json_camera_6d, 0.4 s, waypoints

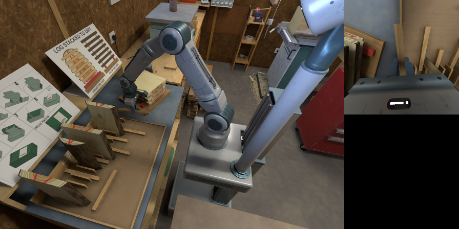R -230 -28 1009, -1 68 73, -13 73 -67, 17. Base. Camera 844, 2 -68 -73
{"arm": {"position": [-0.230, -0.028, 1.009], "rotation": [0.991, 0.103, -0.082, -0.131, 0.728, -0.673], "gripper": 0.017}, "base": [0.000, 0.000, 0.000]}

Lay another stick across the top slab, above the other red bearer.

{"arm": {"position": [-0.182, -0.137, 0.991], "rotation": [0.951, -0.234, 0.203, 0.310, 0.702, -0.642], "gripper": 0.000}, "base": [0.000, 0.000, 0.000]}
